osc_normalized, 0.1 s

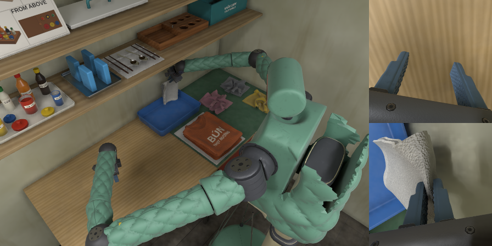R 1002 -446 246, 57 -8 -82, 81 -11 57, 10. L 744 353 182, 0 -1 -100, 84 -54 0, 58. Base. Camera -68 810 1440, 42 -57 -71, -80 -60 0

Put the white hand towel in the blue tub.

[0.024, -0.002, -0.041, 0.000, 0.000, 0.000, 0.90, 0.000, 0.000, 0.000, 0.000, 0.000, 0.000, -0.05, 0.000, 0.000, 0.000]
